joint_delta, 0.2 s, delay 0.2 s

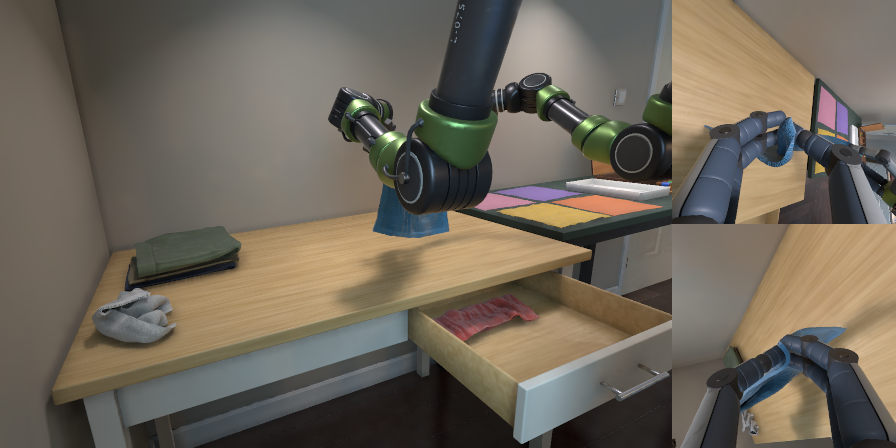R joints 11 14 104 62 -62 112, 690 -195 1113, 61 31 -73, -43 -64 -64, 0, tips 0 -6 142, 12 7 144, -12 8 144. L joints -4 15 98 71 -59 94, 690 34 1113, 62 -47 -63, 9 -75 65, 0, tips 0 6 141, 12 -6 144, -12 -6 144. Torso joints 721. Base. Camera -201 533 1184, 90 -36 -26, -38 -92 -5

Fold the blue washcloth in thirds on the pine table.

R501494501499497503500t500517490i500487493m500485493 L500491498504505499500t500483490i500513493m500513493 B500500500
